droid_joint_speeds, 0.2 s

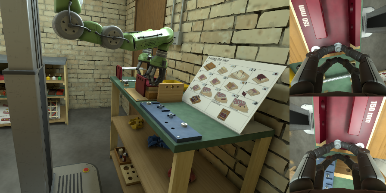R joints -10 -4 73 34 130 141 130, 505 -100 945, -14 5 -99, 98 13 -13, 11, tips 17 -14 146, 18 14 146, -18 5 145, -18 -5 145. L joints -11 -4 76 29 57 -137 55, 506 95 945, -13 -5 -99, -98 16 13, 11, tips 20 14 146, 18 -14 146, -18 -5 145, -18 5 145. Torso joints 774. Base. Camera 92 -975 1153, 37 88 -29, 93 -36 8

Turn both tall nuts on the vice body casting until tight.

[-0.03, 0.07, -0.03, -0.06, -0.13, 0.11, 0.22, 1.00, 0.000, 0.000, 0.000, 0.000, 0.000, 0.000, 0.000, 0.000, 0.000, 0.000, 0.000, 0.000, 0.02, -0.07, -0.06, 0.20, 0.01, 0.04, -0.52, 1.00, 0.000, 0.000, 0.000, 0.000, 0.000, 0.000, 0.000, 0.000, 0.000, 0.000, 0.000, 0.000, -0.002, 0.000, 0.000, 0.00]
